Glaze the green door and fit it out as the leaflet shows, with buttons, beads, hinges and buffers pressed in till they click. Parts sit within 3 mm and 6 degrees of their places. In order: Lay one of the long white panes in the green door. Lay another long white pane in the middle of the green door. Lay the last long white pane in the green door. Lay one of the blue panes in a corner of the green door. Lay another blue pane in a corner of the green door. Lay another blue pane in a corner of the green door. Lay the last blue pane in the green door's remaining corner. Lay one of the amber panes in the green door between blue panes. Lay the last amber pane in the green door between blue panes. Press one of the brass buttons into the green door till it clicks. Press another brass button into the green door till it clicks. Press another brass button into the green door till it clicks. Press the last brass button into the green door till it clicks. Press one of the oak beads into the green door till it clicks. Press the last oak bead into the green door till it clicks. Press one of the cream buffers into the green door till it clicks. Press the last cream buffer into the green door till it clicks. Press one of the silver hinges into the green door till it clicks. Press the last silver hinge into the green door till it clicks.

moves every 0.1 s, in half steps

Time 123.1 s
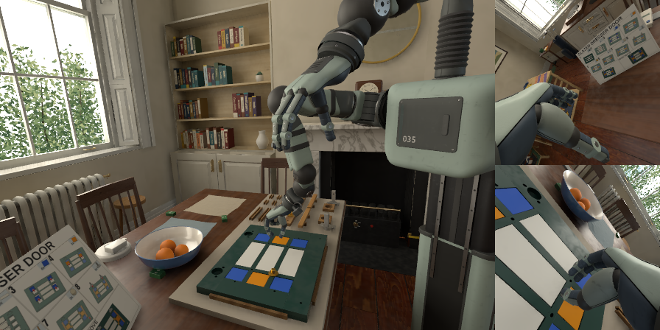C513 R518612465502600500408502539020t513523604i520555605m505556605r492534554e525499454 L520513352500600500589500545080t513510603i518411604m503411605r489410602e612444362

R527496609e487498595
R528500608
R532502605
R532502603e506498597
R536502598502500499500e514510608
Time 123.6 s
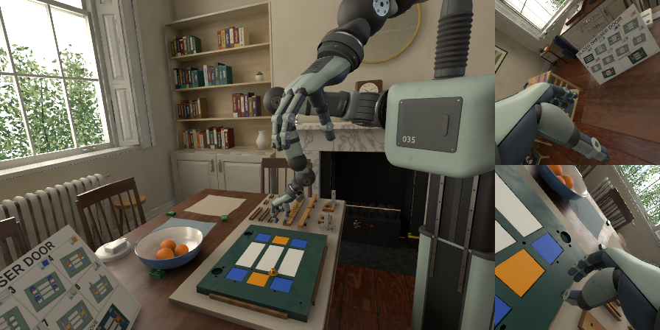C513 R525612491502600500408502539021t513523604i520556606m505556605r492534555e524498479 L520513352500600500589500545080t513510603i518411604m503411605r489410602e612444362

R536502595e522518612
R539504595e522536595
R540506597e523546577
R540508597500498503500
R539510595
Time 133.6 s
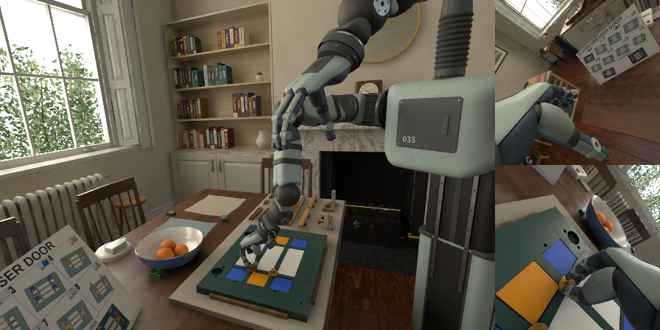C513 R495621433501600499408502539008t513527605i520546606m505549606r492536547e528508442 L520513352500600500589501545080t513510603i518411604m503411605r489410602e612444362

R505476506i500499500m500500499
R508458519t500498500i500501499m500501499
R525462549t500494500i499505499m500506500r500499501
R538476581i500510499m500507500r500499504
R546486598t500496500i500509500
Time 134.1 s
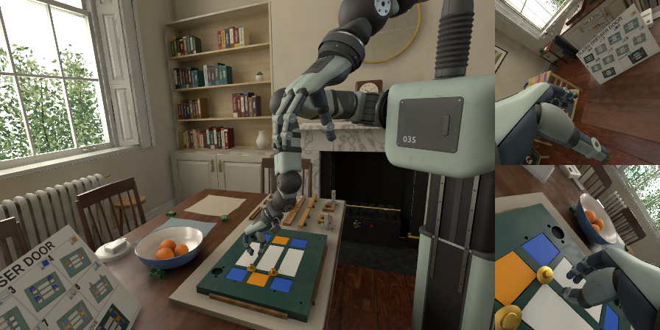C513 R500613443501600499408502539017t513523605i520551605m505554605r492535548e526500449 L520513352500600500589500545080t513510603i518411604m503411605r489410602e612444362

R546492602t500499500r500499505
R546494602r500499505
R546494602502500499500
R545494601
R546494602r500500501
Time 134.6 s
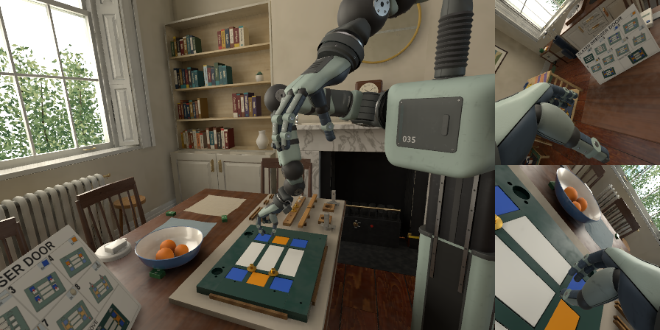C513 R512612470502600499408502539022t513522605i520556605m505556605r492534555e524497465 L520513352500600500589500545080t513510603i518411604m503411605r489410602e612444362

R546496602r500500501
R548498601
R548500601
R546500598e511508571
R546500598503500500500e517516582
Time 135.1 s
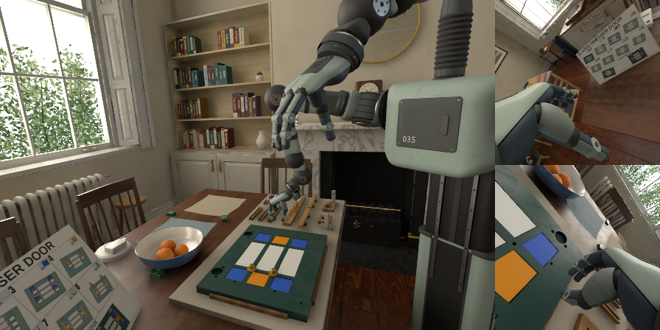C513 R524612496502600499408502540022t513522605i520556605m505556605r492534556e525496486 L520513352500600500589500545080t513510603i518411604m503411605r489410602e612444362

R547502599e520528582
R547504599e520542572
R545504601e523548570
R545504601e531544574
R546504598501498502500
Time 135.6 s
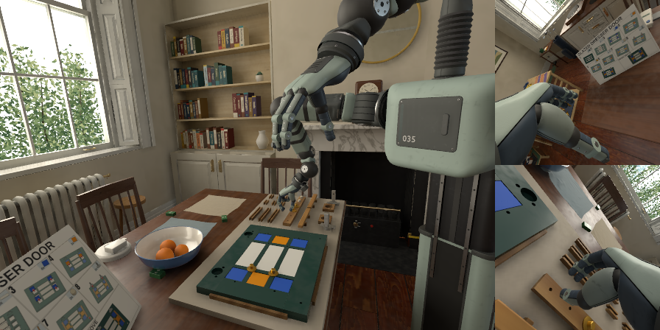C513 R536613523502600500408502540022t513522605i520556605m505556605r492534556e532506506 L520513352500600500589500545080t513510603i518411604m503411605r489410602e611444362

R546508595
R544512592 L503498498
R535516573
R526520550
R512514523
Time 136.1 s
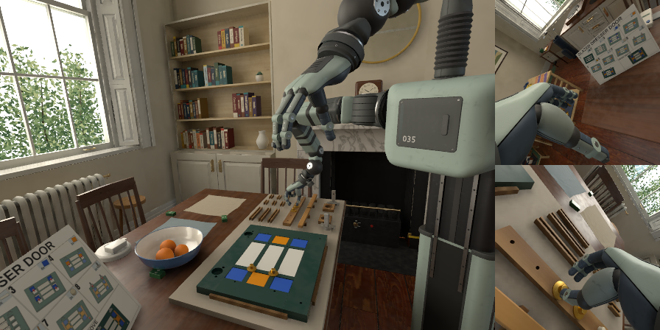C513 R546617544502600500408501539022t513522605i520556605m505556605r492534556e543514521 L520513352500600500589501545080t513510603i518411604m503411605r489410602e611444362

hold
hold
hold
hold
hold
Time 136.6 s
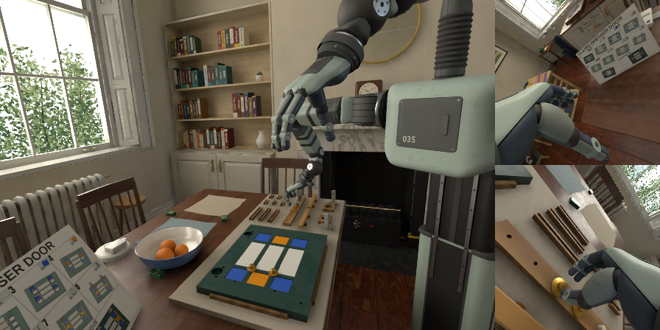C513 R546618545502600501408501539022t513522605i520556605m505556605r492534556e544514522 L520513352500600500589500545080t513510603i518411604m503411605r489410602e611444362

R504498499
hold
hold
R503500498
hold
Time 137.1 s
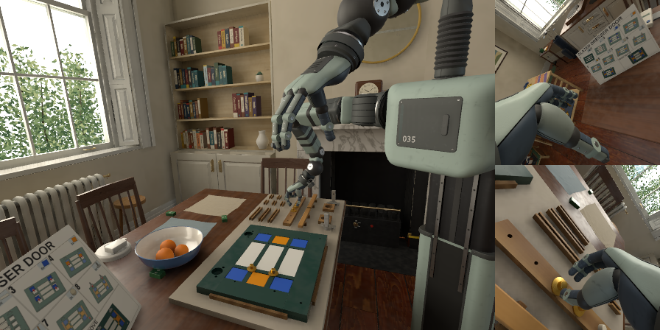C513 R547618544502600501408501539022t513522605i520556605m505556605r492534556e544514522 L520513352500600500589500545080t513510603i518411604m503411605r489410602e611444362

hold
R503506500
R502516499
R502520499
R503518500t500502500i500499500m500499500
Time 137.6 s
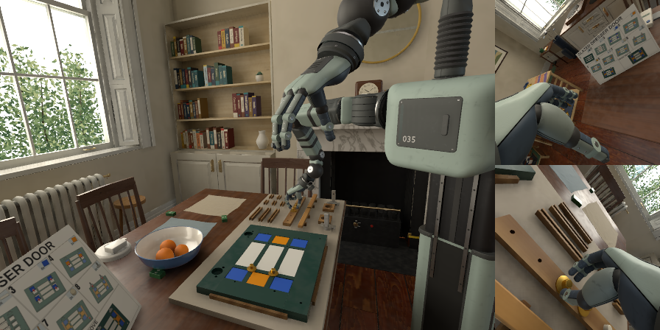C513 R547621545502600501408501539022t513522605i520556605m505556605r492534556e546515524 L520513352500600500589500545080t513510603i518411604m503411605r489410602e611444362

R503512500t500506500i500495500m500495500
R502506499
Rt500505500i500495500m500495500
Rt500505500i500495500m500495500
Rt500505500i500495500m500495500
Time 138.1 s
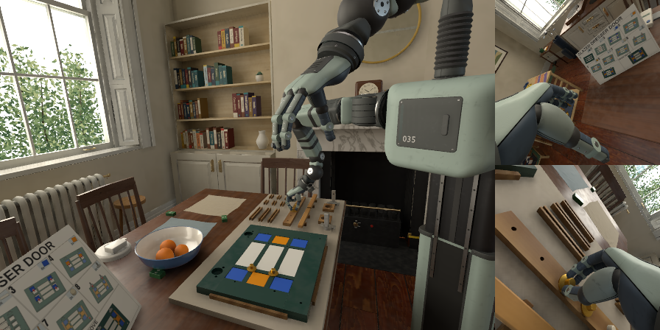C513 R547623545502600501408501539010t513528605i520550605m505551605r492534556e548516525 L520513352500600500589500545080t513510603i518411604m503411605r489410602e611444362

Rt500500499i500495500m500495500
Ri500499500m500494500
Rt500500499m500494499
Rm500493499
Rt500507499i499496499m500497498
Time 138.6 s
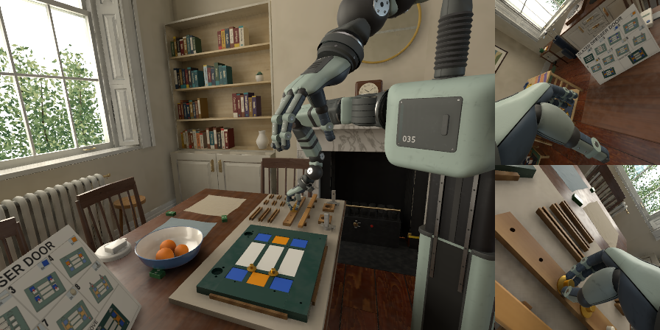C513 R546623545501600501408501539009t513526605i520548606m505547607r492534556e547516525 L520513352500600500589500545080t513510603i518411604m503411605r489410602e611444362

R506502498t501513497i499493498m500495497r500500498
R506502498499502498500t502517495i498491497m500493496
R506502498r500500497
Rt501515495i498491497
Rr500500498
Rr500500498
hold
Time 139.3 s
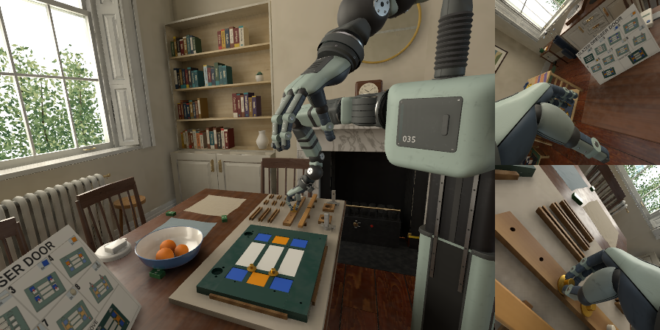C513 R546623545502600501408501540006t513528605i520546606m506547605r492534551e547516525 L520513352500600500589500545080t513510603i518411604m503411605r489410602e611444362

R505500496r500500498
R503482493
R498462484r500500498
R481454457
R462462426t503515495m499491496r500501498
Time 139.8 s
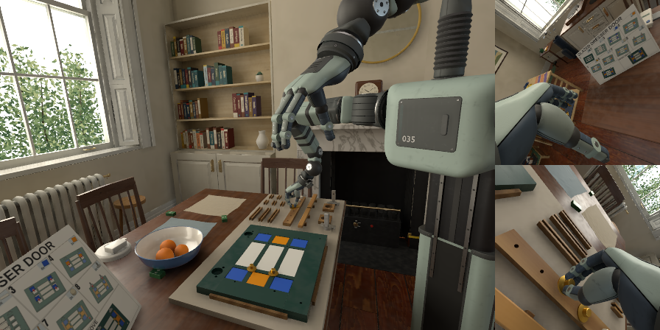C513 R545617541502600500408502540006t512529605i520546606m506548606r492534549e541513519 L520513352500600499589501545080t513510603i518411604m503411605r489410602e611444362

R451474407t503510497i498494498m499493497
R449482406t503512496
R453486403t502511496r500501499
R459488402m500495497
R470492396i499493497
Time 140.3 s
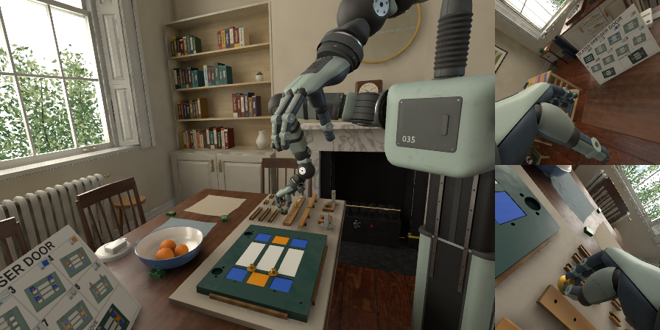C513 R530612513502600500408502540006t513528604i520547606m505547606r492536547e529503500 L520513352500600499589500545080t513510603i518411604m503411605r489410602e611444362

R478494395t501511497
R489496399e487476448
R495498405e483494431
R500500411500500500500e480516411
R504502413500500500500e482530392
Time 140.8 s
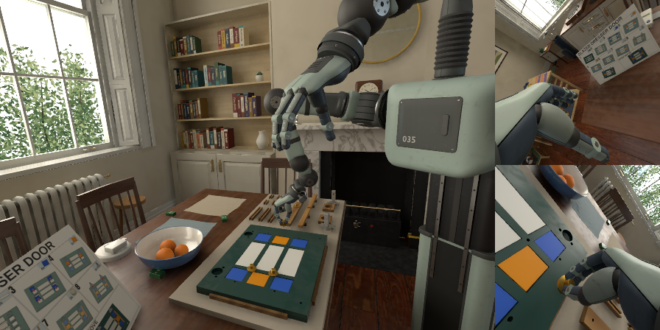C513 R527612487502600500408502539006t513528605i521546605m506547605r492536547e524499482 L520513352500600499589501545080t513510603i518411604m503411605r489410602e612444362

R507504411e489540389
R511506406e498548388
R508510405e508540391
R505516425e510530419
R502518452e509522454
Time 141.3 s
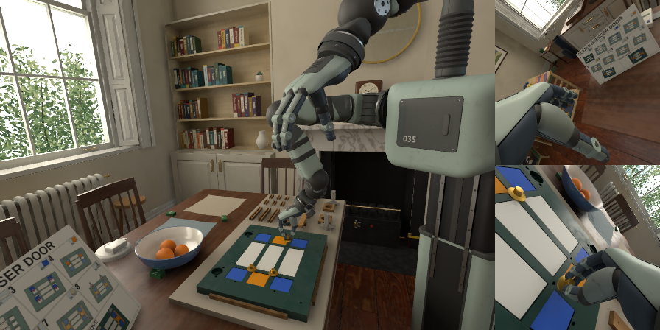C513 R528615465502600501408502539006t513528605i521546605m506547605r492536547e524509454 L520513352500600500589501545080t513510603i518411604m503411605r489410602e612444362

R502512479e503512480
R501504494e500504500
Re499500506
hold
hold
R501498502
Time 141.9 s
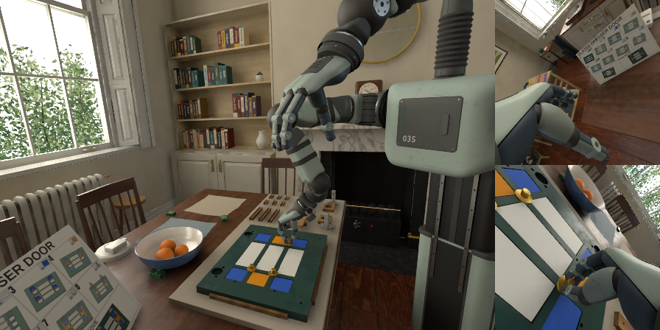C513 R528617464502600501408501539006t513528605i521546605m506547605r492536547e524511452 L520513352500600500589501545080t513510603i518411604m503411605r489410602e611444362

R500500503497500502500
R496504505495500504500
R497506507t503512497m499495499r500501500
R499506506
R501506504
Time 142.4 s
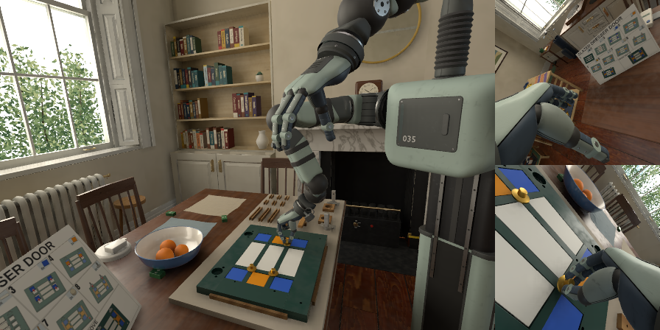C513 R527618465501600499408501540006t513528605i521546606m505547606r492536547e524512454 L520513352500600500589500545080t513510603i518411604m503411605r489410602e611444362

R502506503
R503508500t502513495i498493497m500495497
R502508499t502514495i498492497
R502504499t501511496i498493498m500496498
hold
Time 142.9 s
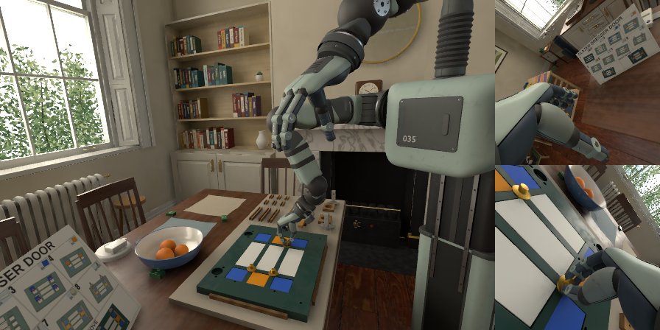C513 R527620465501600499408501540006t514528605i521546606m505546606r492537547e524514455 L520513352500600500589500545080t513510603i518411604m503411605r489410602e611444362

Rt501512496
R501498502t501514496i498492497m500496498
Rt501512496i498493497m500497498
Rt501513496m500496498
R503504500t501515495i498492497m500495498
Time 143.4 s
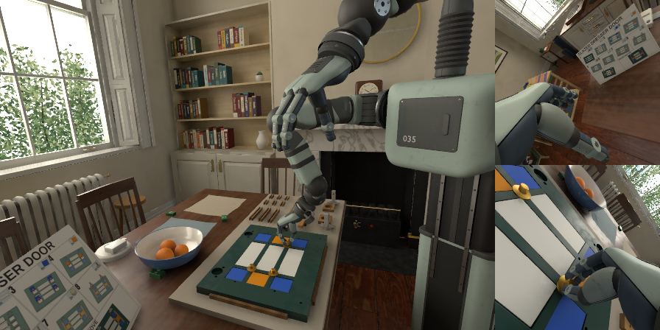C513 R527620465501600499408501539006t513528605i520546606m505546606r492537547e524514455 L520513352500600500589500545080t513510603i518411604m503411605r489410602e611444362

R502510499t501516495
R502514499m500495498
R503518500
R503522500m500494497
R503526500499500498500
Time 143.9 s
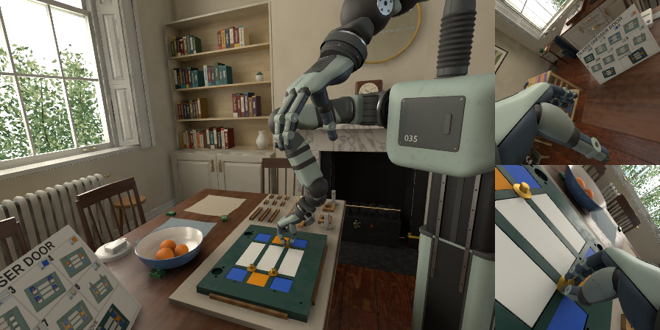C513 R527621465499600499408500539005t513527605i521544605m505545604r492537547e524515454 L521513352499600500589501545080t513510603i518411604m503411605r489410602e611444362

hold
hold
hold
R503510500
R503494500
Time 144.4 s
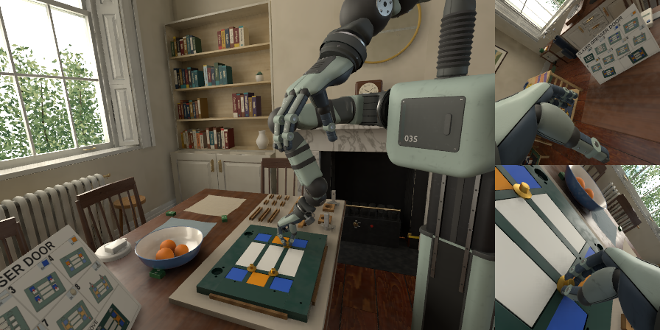C513 R527621465500600499408501539006t513527605i521545605m506545605r492537547e524514455 L520513352500600500589500545080t513510603i518411604m503411605r489410602e611444362

R503492500
hold
hold
R502494499
Rt500512496i498495498m499495497
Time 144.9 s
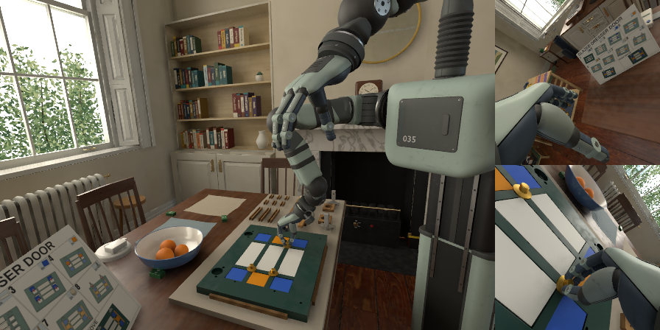C513 R527620465501600499408501539006t513527605i521545606m506546605r492537547e524514454 L520513352500600500589501545080t513510603i518411604m503411605r489410602e612444362

R502496499t500504499i499498499m500498499
R502498499t500499500i500500499m500501500
Ri500501500
R503494500i500499500
R503476508i500500501
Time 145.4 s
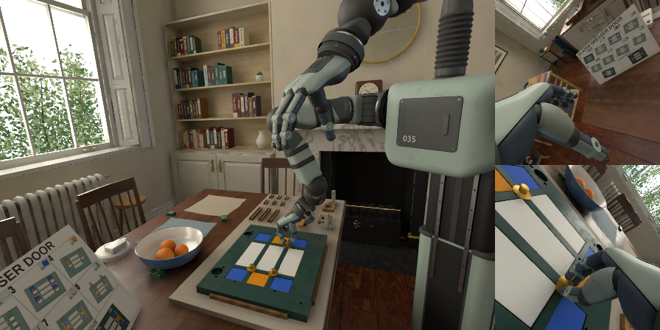C513 R527619465501600498408501539009t513525605i521546606m506547605r492537547e524514454 L520513352500600500589501545080t513510603i518411604m503411605r489410602e612444362

R503460518t500499500i500502500m500502500
R503462552t500495500i500507500m500507500r500499501
R503474586t500494499i499510499m500509500r500499504
R501486598t500497500r500499504
R502492592500500500500t500500499r500499505e505458607
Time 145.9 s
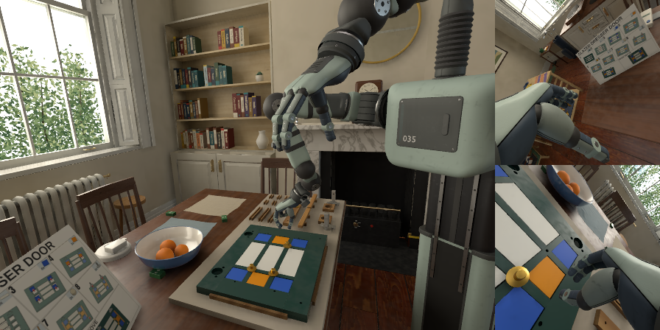C513 R527613483501600498408501539022t513521605i520555605m506555605r492535551e523503470 L520513352500600500589500545080t513510603i518411604m503411605r489410602e612444362

R505494585r500499504e512466599
R506494580r500499504e517480589
R504492578t499501500e519490578
R509494587502498499500e517504564
R514496598e514520554
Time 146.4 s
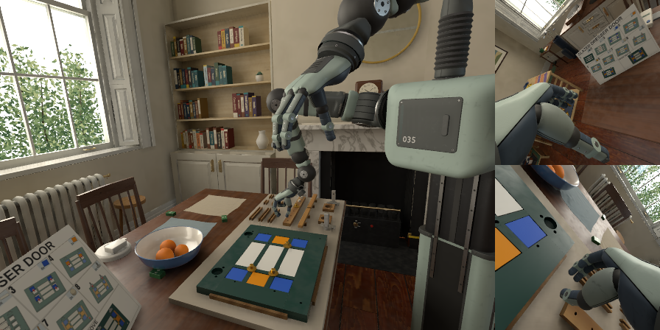C513 R529612505502600499408502539021t512522604i520556605m506556605r492534555e527499493 L520513352500600500589501545080t513510603i518411604m503411605r489410602e612444362

R523496604e516530557
R532498605
R539502602501500502500
R544504599
R550506597
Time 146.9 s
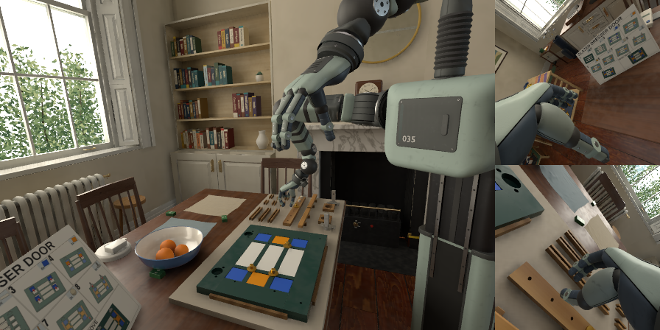C513 R537612530502600500408502539021t512523604i520556605m506556605r492534555e534507509 L520513352500600500589500545080t513510603i518411604m503411605r489410602e611444362

R555508594
R557510592501500502500
R553514587
R541518571
R527520552
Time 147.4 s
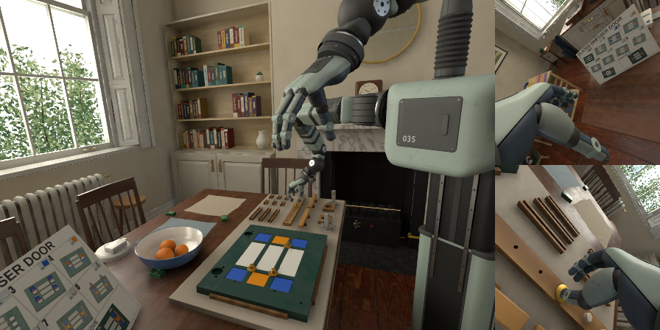C513 R550616554501600500408501539021t512523604i520556605m506556605r492534555e549514527 L520513352500600500589500545080t513510603i518411604m503411605r489410602e611444362

R514514529
R505506511502500499500
hold
R500498497
hold
